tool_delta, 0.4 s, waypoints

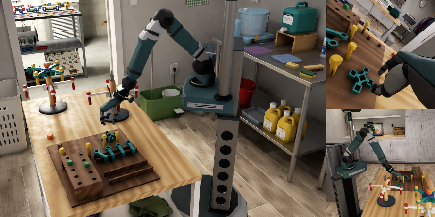R -278 891 1568, -2 100 -7, -96 -4 -28, 18, tips 15 24 124, 16 69 125, 6 43 73. Base. Camera 978, 0 46 89, 100 0 0

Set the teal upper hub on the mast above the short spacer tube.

R498509526505488484503t500498500i500503500m500500501 B500500500
